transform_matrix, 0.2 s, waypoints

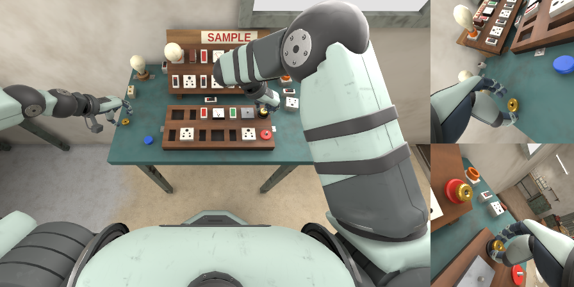R 509 -167 53, 0 0 -100, 0 -100 0, 19, tips 12 23 104, 20 53 105, 5 57 106, -8 35 48. L 489 324 34, 1 0 -100, -86 50 -1, 42, tips 12 -12 104, 20 -67 105, 5 -67 105, -8 -34 55. Base. Head 0 63. Camera 118 2 571, 45 0 -89, 0 -100 0
right matrix: 1.000 0.002 -0.001 0.509 0.002 -1.000 0.001 -0.167 -0.001 -0.001 -1.000 0.053; gripper: 0.019; thumb: 0.012 0.023 0.104; index: 0.020 0.053 0.105; middle: 0.005 0.057 0.106; ring: -0.008 0.035 0.048
left matrix: -0.504 -0.864 0.006 0.489 -0.864 0.504 0.000 0.324 -0.003 -0.005 -1.000 0.034; gripper: 0.042; thumb: 0.012 -0.012 0.104; index: 0.020 -0.067 0.105; middle: 0.005 -0.067 0.105; ring: -0.008 -0.034 0.055
base: 0.000 0.000 0.000
head: -0.001 1.100

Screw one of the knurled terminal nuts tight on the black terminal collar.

right matrix: 1.000 0.007 -0.004 0.508 0.007 -1.000 0.002 -0.167 -0.004 -0.002 -1.000 0.055; gripper: 0.020; thumb: 0.012 0.022 0.104; index: 0.019 0.054 0.105; ring: -0.008 0.035 0.049
